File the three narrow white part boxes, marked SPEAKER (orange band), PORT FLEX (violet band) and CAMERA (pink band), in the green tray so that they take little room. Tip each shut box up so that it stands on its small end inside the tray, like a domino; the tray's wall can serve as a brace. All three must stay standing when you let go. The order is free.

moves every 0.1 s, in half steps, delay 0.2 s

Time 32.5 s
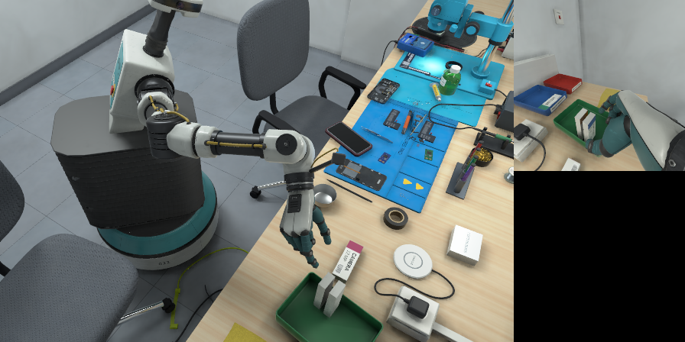C549 R536688359543582462455483412037t515511624i515582625m506543574r490541566l478539560e449660420

R530506534497460548500
R534510531497458548500
R533514529494460546500
R535518529494460546500
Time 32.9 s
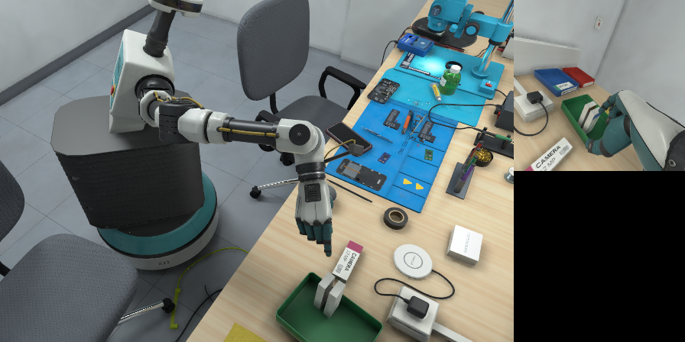C549 R542689365522592468488470405037t515511624i515582625m506543574r490541566l478539560e455654426

R535524529494460546500
R537526526494458545500
R537530526494458545500
R537530526492458545500
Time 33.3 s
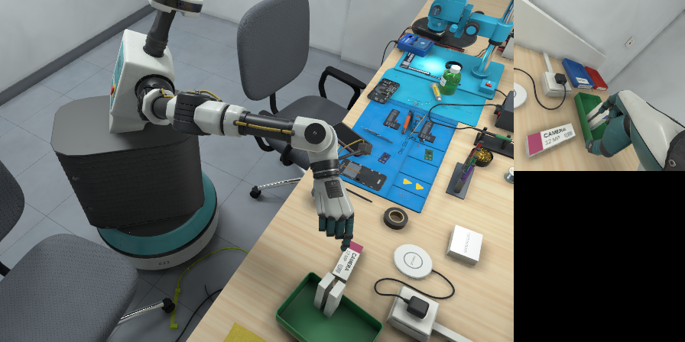C549 R548694371500595468523469408037t515511624i515582625m506543574r490541566l478539560e463653432

R537534526492458545500
R535538525492458543500
R534542523492458543500
R532544521491458541500
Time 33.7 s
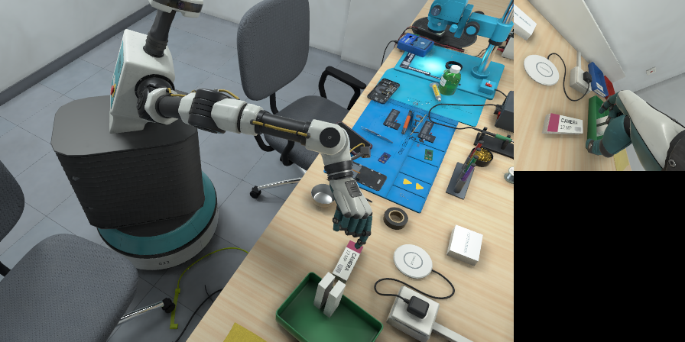C549 R556701375481590460557477421037t515511624i515582625m506543574r490541566l478539560e472656437

R525542519490462535500
R518538516492470528500
R511530512494478520500
R506522509497486513500
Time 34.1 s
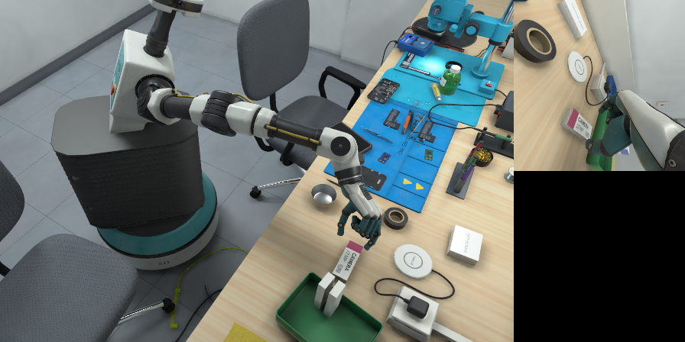C549 R562710378471580448580491440037t515511624i515582625m506543574r490541566l478539560e480661441

R499516504
R497510503
hold
hold
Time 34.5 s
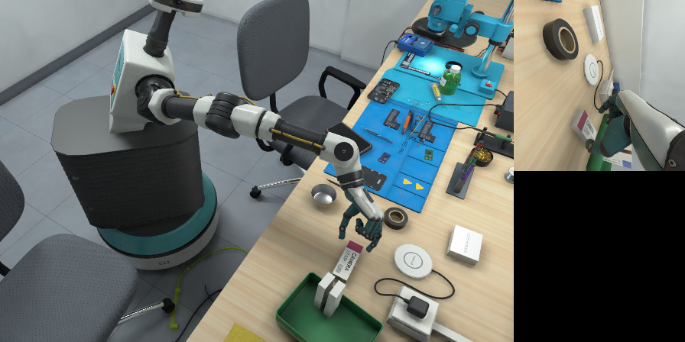C549 R563715379469577444585496447037t515511624i515582625m506543574r490541566l478539560e482664442

hold
R497504503500500502500
R497514503503500503500
R497524503503500503500
R496524501503500503500
